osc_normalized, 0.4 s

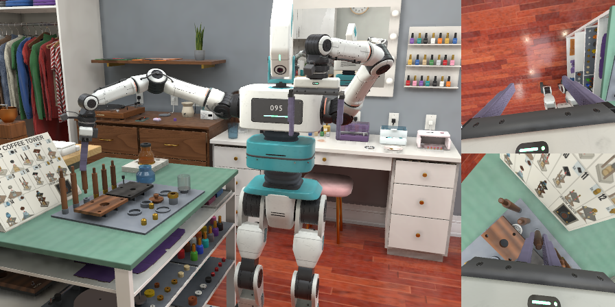R 405 -720 162, 10 -12 -99, -81 -59 0, 21. L 497 195 375, 0 0 -100, 0 -100 0, 128. Base. Camera 1813 364 654, -92 -30 -25, -31 95 0

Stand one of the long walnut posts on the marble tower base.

[-0.185, -0.116, 0.461, -0.002, 0.002, 0.007, 0.76, 0.000, 0.000, 0.000, 0.000, 0.000, 0.000, -1.00, 0.000, 0.000, 0.000]
